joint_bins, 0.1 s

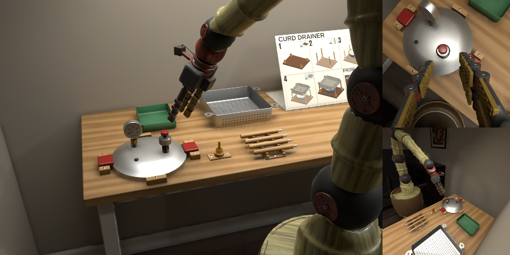R joints 34 -7 15 118 20 28 145, 490 -262 187, 45 -12 -88, -25 -97 0, 46. Torso joints 78. Base. Camera 87 630 664, 34 -81 -48, -93 -37 -2

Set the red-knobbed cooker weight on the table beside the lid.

128 128 128 128 128 129 128 90 122 128 128 128
